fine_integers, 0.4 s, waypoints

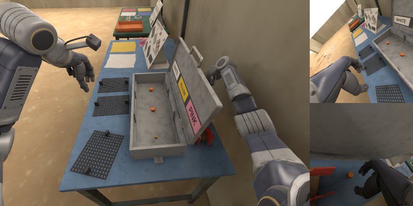R 677 -307 88, -1 0 -100, 65 76 -1, 40, tips 15 19 124, 24 74 126, 6 74 125, -10 40 66, -22 39 60. L 532 166 323, 0 0 -100, -100 0 0, 40, tips 15 -19 125, 24 -74 126, 6 -74 125, -10 -40 66, -21 -39 60. Base. Head -8 45. Camera 116 -11 616, 70 -10 -71, -14 -99 0
67749,-30735,8776,-10857,-29435,66,4006,1506,1929,12425,2370,7429,12551,643,7440,12509,-1001,4043,6630,-2171,3911,5962,53188,16604,32300,22190,-22208,-39,4014,1468,-1916,12453,2384,-7437,12565,620,-7424,12511,-986,-4046,6580,-2148,-3935,5988,0,0,0,-1391,7864

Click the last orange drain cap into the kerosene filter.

68336,-27273,1695,-10884,-29482,53,4032,1519,1911,12425,2368,7435,12549,639,7476,12505,-1008,4075,6640,-2128,3907,5892,53165,16572,32315,22197,-22219,-29,4025,1479,-1840,12452,2381,-7442,12563,617,-7429,12507,-989,-4050,6577,-2130,-3934,6003,-3,3,0,-1368,7864
